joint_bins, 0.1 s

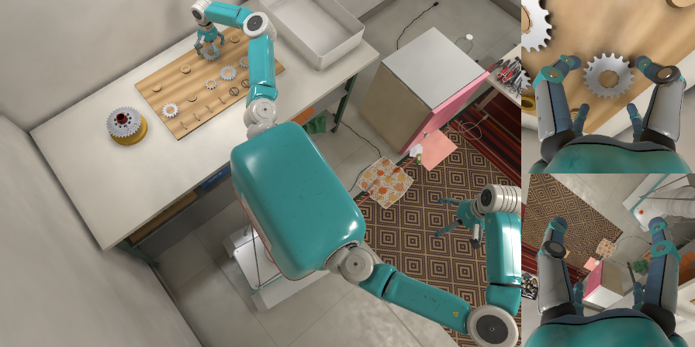R joints 113 84 -81 114 -60 98 145, 376 -304 282, 0 0 -100, 0 100 0, 126, tips 0 -73 123, 72 0 123, 0 72 123, -72 0 123. L joints 83 74 129 66 72 74 61, 97 809 54, 0 0 -100, -100 1 0, 95, tips 0 54 123, 54 0 123, 0 -54 123, -54 0 123. Torso joints 386. Base. Camera -237 -268 1332, 17 33 -93, 87 -49 -1

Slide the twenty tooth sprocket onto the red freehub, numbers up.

128 128 128 128 128 128 128 255 128 128 128 128 128 128 128 128 128 128 128 128 125 128 132 127 128 126 126 193 128 128 128 128 128 128 128 128 128 128 128 128 128 128 128 128
